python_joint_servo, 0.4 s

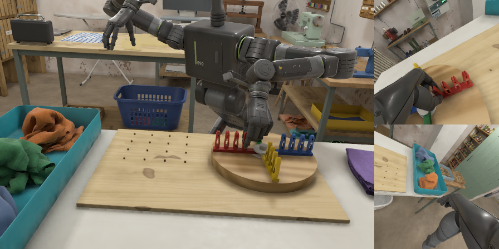R joints 136 53 -90 121 -90 90 -112, 437 -186 273, 0 0 -100, 100 0 0, 96, tips 15 -12 123, 21 106 124, 4 106 125, -13 107 122, -28 104 102. L joints 127 81 -120 119 55 -72 89, 487 417 76, 12 -10 -99, -75 -66 -2, 0, tips 15 -36 124, 16 -56 125, 7 -45 63, -10 -42 56, -22 -42 50. Torso joints 189. Base. Camera 1253 773 510, -72 -55 -42, -62 78 4
right.servo_j([2.370, 0.927, -1.576, 2.107, -1.574, 1.566, -1.961])
right.gripper.move(0.096)
right.move_thumb(0.015, -0.012, 0.123)
right.move_index(0.021, 0.106, 0.124)
right.move_middle(0.004, 0.106, 0.125)
right.move_ring(-0.013, 0.107, 0.122)
right.move_little(-0.028, 0.104, 0.102)
left.servo_j([2.220, 1.409, -2.101, 2.072, 0.962, -1.259, 1.546])
left.gripper.move(0.000)
left.move_thumb(0.015, -0.036, 0.124)
left.move_index(0.016, -0.056, 0.125)
left.move_middle(0.007, -0.045, 0.063)
left.move_ring(-0.010, -0.042, 0.056)
left.move_little(-0.022, -0.042, 0.050)
torso.move(0.189)
base.move(0.000, 0.000, 0.000)

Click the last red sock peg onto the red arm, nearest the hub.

left.servo_j([2.219, 1.408, -2.102, 2.072, 0.960, -1.258, 1.549])
left.gripper.move(0.005)
left.move_thumb(0.015, -0.031, 0.124)
left.move_index(0.016, -0.060, 0.125)
left.move_little(-0.021, -0.042, 0.050)
